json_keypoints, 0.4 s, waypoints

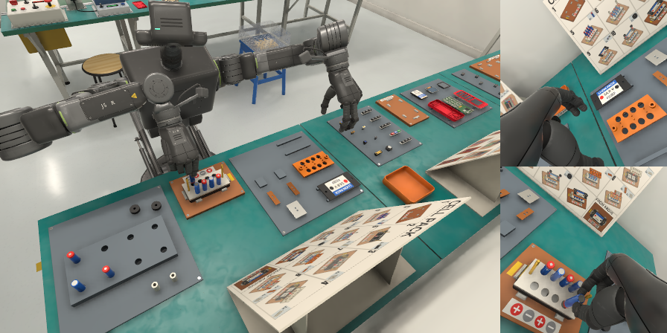R 489 -95 81, 0 0 -100, 100 -1 0, 2, tips 15 34 124, 16 58 126, 7 45 63, -10 42 56, -22 42 51. L 553 338 148, 0 0 -100, -100 0 0, 73, tips 15 -3 124, 24 -91 125, 6 -91 125, -10 -41 66, -21 -39 60. Base. Camera 960 -217 639, -55 37 -75, 50 86 5
{"right": {"points": [489.4, -95.1, 201.0, 477.6, -95.1, 81.1, 500.1, -95.2, 81.0], "thumb": [14.8, 33.8, 124.3], "index": [15.8, 57.7, 125.5], "middle": [6.6, 44.7, 63.2], "ring": [-10.4, 42.2, 55.9], "little": [-22.2, 41.9, 50.7]}, "left": {"points": [553.0, 338.3, 267.6, 506.7, 338.3, 147.4, 599.8, 338.3, 147.7], "thumb": [15.0, -2.7, 124.5], "index": [23.5, -90.5, 125.3], "middle": [6.3, -91.1, 125.1], "ring": [-9.7, -40.6, 65.6], "little": [-21.4, -38.6, 59.7]}, "base": [0.0, 0.0, 0.000]}

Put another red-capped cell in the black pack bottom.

{"right": {"points": [489.7, -96.0, 196.7, 478.8, -95.9, 76.8, 499.3, -96.0, 76.6], "thumb": [16.6, 45.9, 120.7], "index": [17.6, 47.2, 121.6], "middle": [6.6, 44.7, 63.1], "ring": [-10.7, 42.4, 55.8], "little": [-21.6, 41.5, 51.0]}, "left": {"points": [553.0, 338.6, 267.4, 506.5, 338.5, 147.3, 600.1, 338.5, 147.6], "thumb": [15.1, -2.0, 124.4], "index": [23.5, -90.9, 125.2], "middle": [6.3, -91.4, 125.1], "ring": [-9.7, -40.6, 65.1], "little": [-21.2, -38.6, 59.7]}, "base": [0.1, -0.1, 0.000]}
